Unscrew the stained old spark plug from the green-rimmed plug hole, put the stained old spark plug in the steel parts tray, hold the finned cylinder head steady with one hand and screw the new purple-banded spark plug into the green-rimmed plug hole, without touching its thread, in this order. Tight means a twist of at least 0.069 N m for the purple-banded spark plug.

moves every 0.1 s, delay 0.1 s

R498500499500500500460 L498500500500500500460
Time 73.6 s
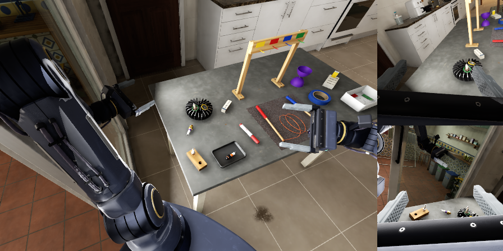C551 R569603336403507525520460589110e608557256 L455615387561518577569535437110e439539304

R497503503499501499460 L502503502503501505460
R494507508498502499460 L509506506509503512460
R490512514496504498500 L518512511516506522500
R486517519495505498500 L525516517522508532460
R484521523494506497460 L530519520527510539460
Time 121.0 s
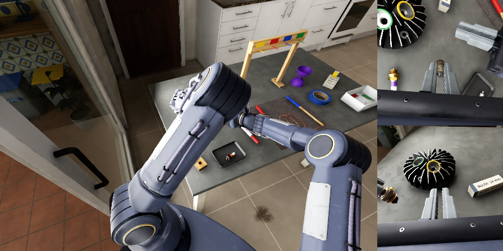C552 R540663403443547568577500564007e581587302 L522660387551580533581469451010e513557317

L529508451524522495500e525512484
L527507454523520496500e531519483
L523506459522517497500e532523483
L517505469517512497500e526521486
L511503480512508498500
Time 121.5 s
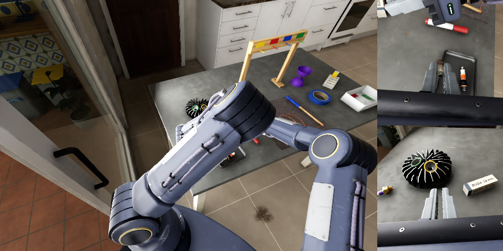C552 R543662403443547568577500564007e582586301 L538664361570560540553494415010e527564307

L505501490
hold
hold
hold
L501510501501500498500
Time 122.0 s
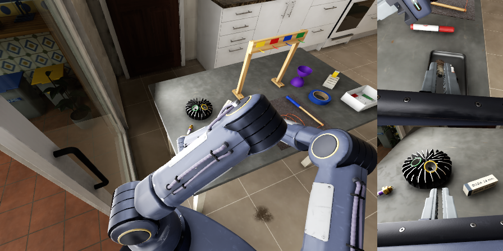C552 R543662403443547568577500564007e582586301 L541664357572556540549500413010e529566305

L503520502502500496500
R499500499 L502522502502500496500
L501516501
L499512500501500499500e508517505
L499510500501500499510
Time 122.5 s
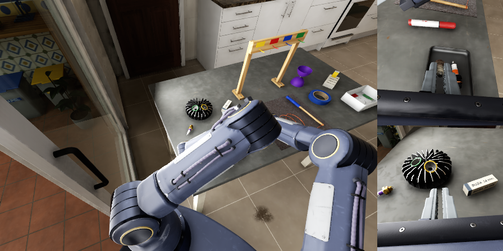C552 R543662403443547568577500564007e582586301 L542673358575552541549500413010e532575312

L499506499
hold
hold
hold
hold
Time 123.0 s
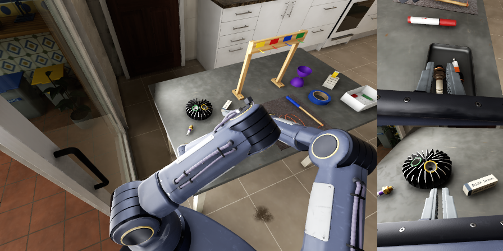C552 R543662403443547568577500564007e582586301 L542675358575551542549500413020e534579313

hold
L496486499
L493472498500500501506
L488461499504503505500e487463476
L484464501509507510500e490468471
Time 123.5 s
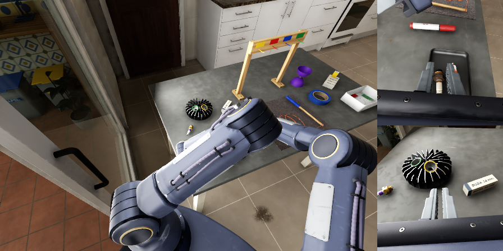C552 R543662403443547568577500564007e582586301 L541668358575552542548501412020e532573311

L479477507516515520500e500485473
L475496514521521528500e512506481
L473506518524526532500e519521488
L473508518523528531500e520526493
L473508517521531531500e518529497
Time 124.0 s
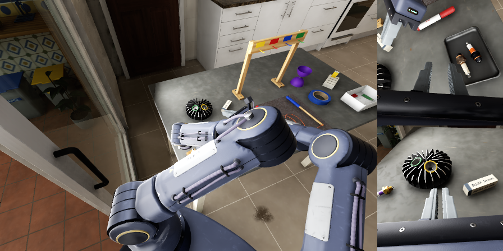C552 R543662403443547568577500564007e582586301 L529661364562569538507544410026e533568300

L472508517519532531500e516530500
L472508517517533530500e514530503
L472507517516535530500e512530506
L472507517513537529500e510530510
L472507517511538528500e507531513
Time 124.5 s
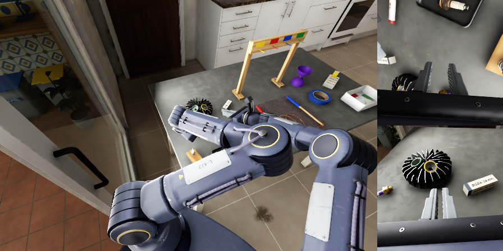C552 R543662403443547568577500564007e582586301 L514665373537588531427548452026e541585302

L471508517508539527500e505529514
L472507516506539526500e502527515
L474505515504538524500e501522513
L476505513502535521500e500521513
L481504510500527516500e499517511
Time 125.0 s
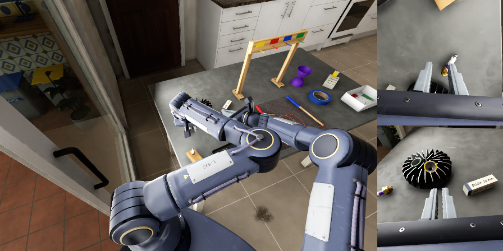C552 R543662403443547568577500564007e582586301 L501668382513597522402509518026e542597310

L487503507499517510500
L493502503500509505500
hold
hold
hold
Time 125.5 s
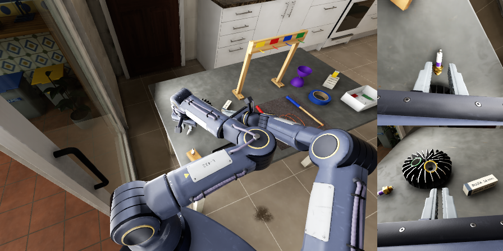C552 R543662403443547568577500564007e582586301 L497669384507598519406500534026e541600312

L501511502500501500496
L502522505500502500500
L502525505500502500500e499517507
L500521504500502499500e500516505
L500518502
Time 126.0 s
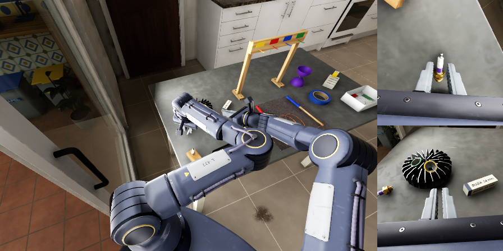C552 R543662403443547568577500564007e582586301 L498678385508598519407500537022e541605314

L500515502
L500510501
L498505500
hold
hold
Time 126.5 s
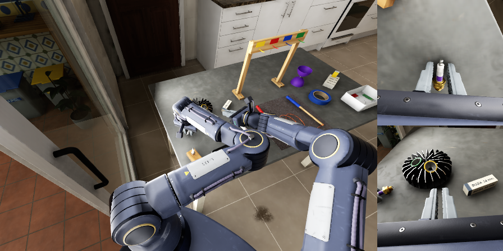C552 R543661403443547568577500564007e582586301 L499682386508598519407500538022e541607315

L499501500500500500478
hold
hold
hold
hold
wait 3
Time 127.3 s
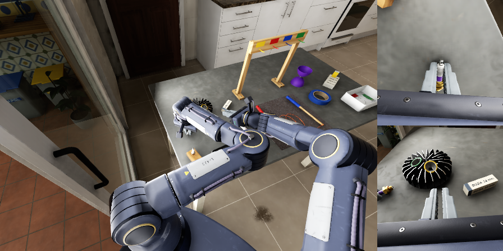C552 R543661403443547568577500564007e582586301 L499682386508598519407500537010e541607316

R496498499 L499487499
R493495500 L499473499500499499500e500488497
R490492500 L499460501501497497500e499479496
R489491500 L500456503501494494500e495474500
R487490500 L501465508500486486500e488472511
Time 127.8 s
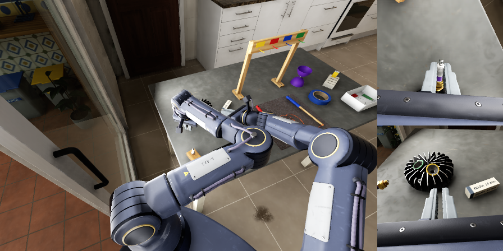C552 R541660403443547568577501564007e581585301 L499670386510597520406502535010e541601314

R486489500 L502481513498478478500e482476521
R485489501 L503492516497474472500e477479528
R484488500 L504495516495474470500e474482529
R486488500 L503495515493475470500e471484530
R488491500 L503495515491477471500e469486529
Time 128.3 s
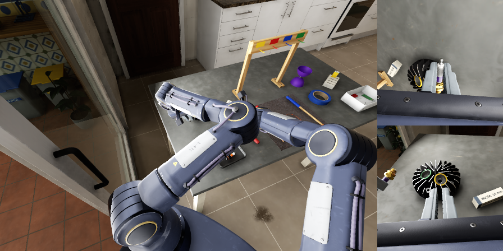C552 R533653404443547568577500564007e576580300 L501662394545586526413548491010e528586328

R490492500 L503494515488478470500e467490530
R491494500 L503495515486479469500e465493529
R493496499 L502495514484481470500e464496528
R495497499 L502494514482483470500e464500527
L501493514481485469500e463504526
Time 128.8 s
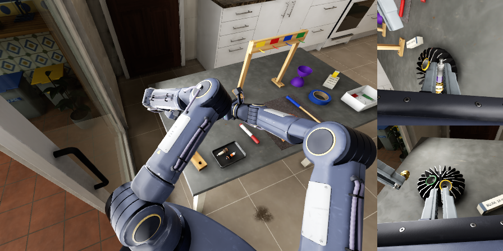C552 R530650404443547568577500564007e574578300 L503659401572563528453575453010e513582339

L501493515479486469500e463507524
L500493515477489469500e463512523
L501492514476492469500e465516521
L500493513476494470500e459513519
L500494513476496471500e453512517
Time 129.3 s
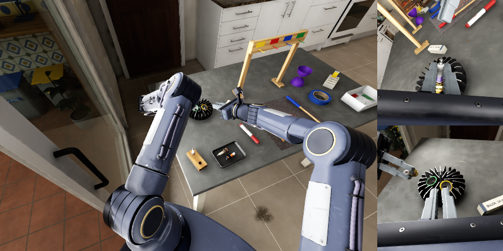C552 R530650404443547568577500564007e574578300 L505656410593524527510555417010e488587353

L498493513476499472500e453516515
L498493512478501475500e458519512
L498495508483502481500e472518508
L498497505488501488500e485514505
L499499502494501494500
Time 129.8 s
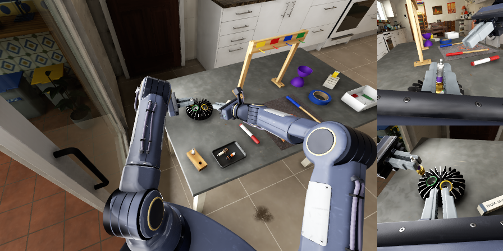C552 R530650404443547568577500564007e574578299 L504653415597494523524517404010e470594358

hold
hold
hold
R497511501 L501503501500500499500
R496523502 L504506502500500497500
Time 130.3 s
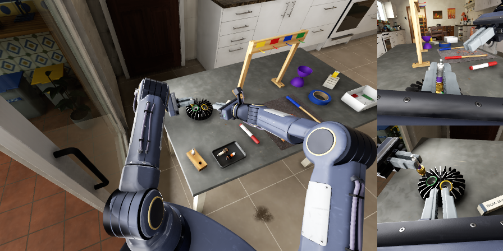C552 R530651404443547568577500564007e574579300 L505653416597493523523515404010e469595359

R495533504 L506509503501500497500
R494534505e496531513 L505510502501500498500
R494537504 L503511502
R494535504 L502511502500500499500
R496528504 L501508501
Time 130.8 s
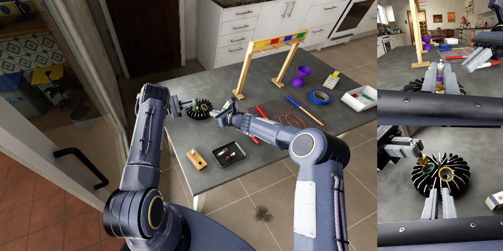C552 R527669407443547568577501564007e574593306 L508658417597489522524515404010e469602360

R494520504 L500506500
R493512505 L500504500
R492507506 L500504500
R492506507 L500503500
R493504506500500499493 L499504500
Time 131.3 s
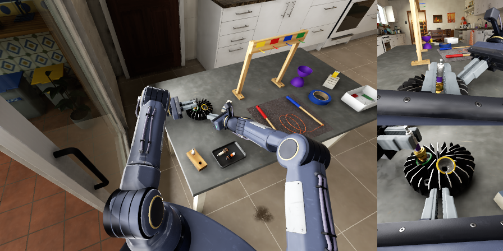C552 R525676410443547568577501564007e570601308 L508660418597489522524515404010e469604360

R495503503 L500504501
L500504500
L500503500
L499503500
L499504500
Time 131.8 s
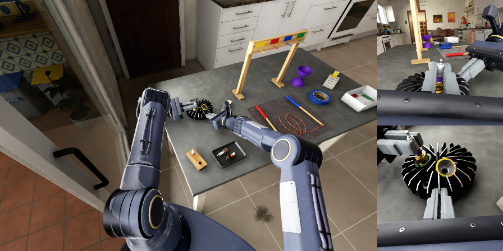C552 R524677411444547568577500564003e568602309 L509662418597489522524515404010e469606360

L500504500
L499503500
L498503499
L497503499
L496503499500500501516
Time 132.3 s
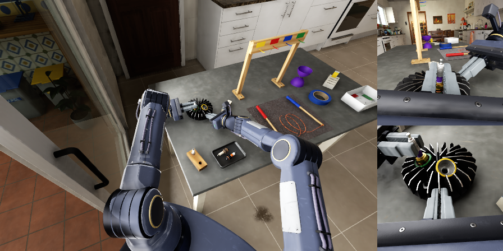C552 R524677411444547568577500564003e568602309 L509663418597488522524515404010e469608361

hold
hold
hold
hold
hold
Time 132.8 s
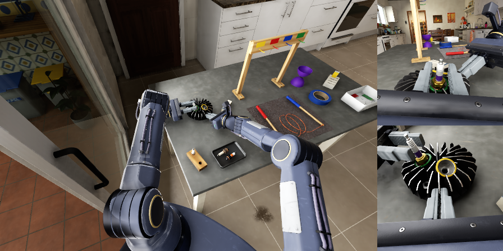C552 R524676411444547568577500564003e568602309 L508664418597489522524515404026e468608361

hold
L492489496
L485479493499500500500
L482475492494499503500e492469496
L485480492488499506500e495464493
L492487496479498511500e504462491
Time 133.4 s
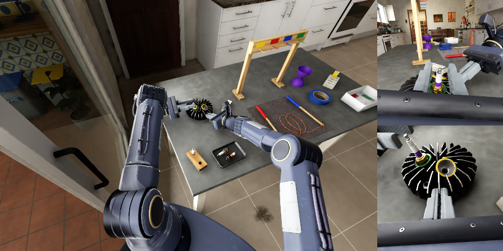C552 R524677411444547568577500564003e568602309 L503656416597493524524511404026e466595359

L499497499471496515500e516462488
L503501501468493517500
L502502500468491518500
L501501500469488517500e527469483
L500501500470486517500
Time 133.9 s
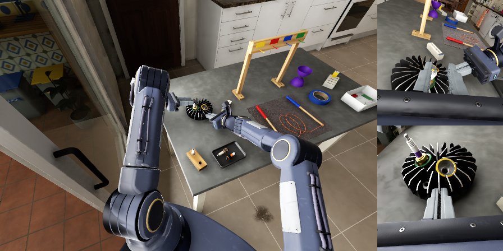C552 R523677411444547568577500564003e568602309 L503655415592528528535474410026e472579353

L500501500471483517500
L499501501472481517500
L500500500474479516500e535487481
L500500500475477516500
L499500499477475517500
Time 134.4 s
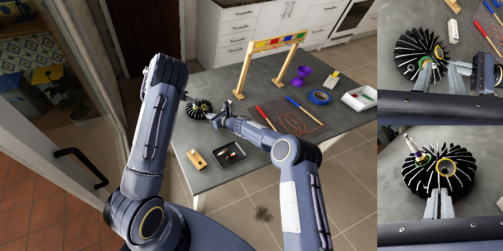C552 R524676411444547568577500564003e568602309 L503655416566570528573450453026e490565341

L498499499479474517500
L498499499482474517500e545513486
L498499499485475516500e546521488
L499499499489480512500
L498499499493486508500
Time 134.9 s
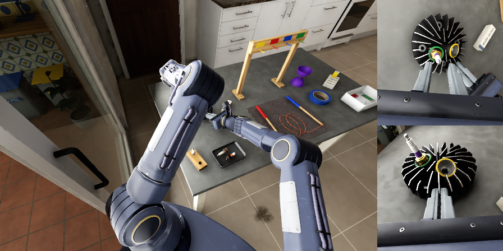C552 R523677411444547568577500564003e568602309 L503654416534591523594465501026e506568335

L498500499497493504500
hold
hold
L498501499500500500500
hold
hold
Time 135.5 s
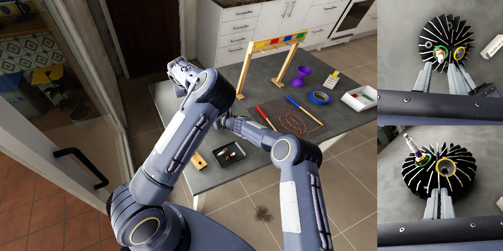C552 R523677411444547568577500564003e568602309 L503654415523595521595473515026e512571333

L501508502500500500495
L504516504
L505521504
L504520504
L503518503
